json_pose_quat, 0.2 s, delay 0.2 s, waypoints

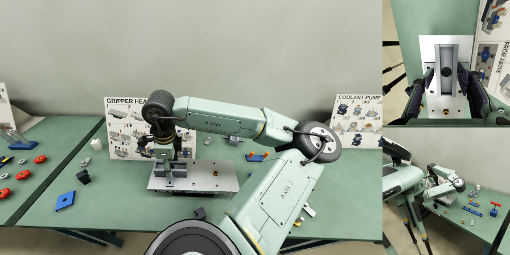R 502 85 126, 0 0 -100, 100 -1 0, 55. Base. Head 1 41. Camera 240 2 538, 76 2 -65, 2 -100 0
{"arm": {"position": [0.502, 0.085, 0.126], "rotation": [0.001, -0.710, -0.704, 0.000], "gripper": 0.055}, "base": [0.000, 0.000, 0.000], "head": [0.025, 0.714]}

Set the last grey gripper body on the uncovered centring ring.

{"arm": {"position": [0.523, 0.061, 0.172], "rotation": [0.001, -0.672, -0.741, -0.001], "gripper": 0.060}, "base": [0.000, 0.001, 0.000]}
